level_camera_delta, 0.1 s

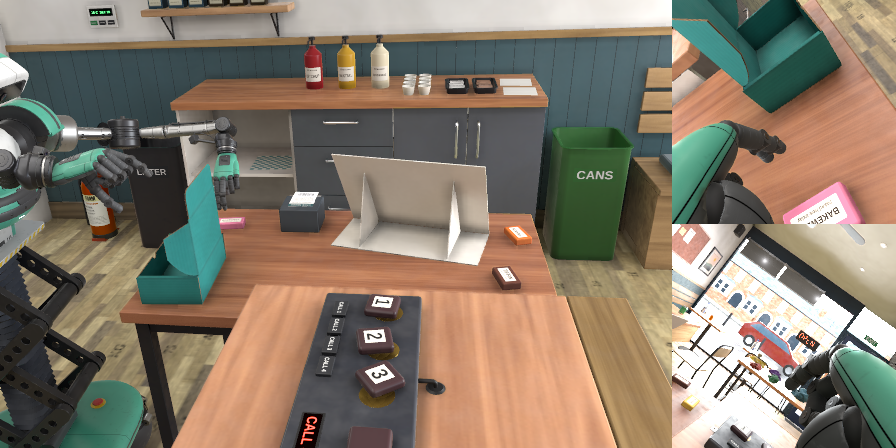R -419 427 1100, 69 72 9, 71 -70 9, 55, tips 15 -1 124, 15 94 125, 6 43 74, -10 40 66, -21 39 60. L -379 720 1736, 1 100 0, -2 0 100, 96, tips 15 11 123, 24 -105 125, 6 -105 125, -10 -40 66, -22 -40 59. Base. Camera 814, -2 43 90, 100 5 0

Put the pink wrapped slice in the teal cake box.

R500500500500500500499t500500500i500499500m500500499r499500500l500501500 L505537499500500500478t500485502i500512500m500513500r500500501l500500500 B500500500
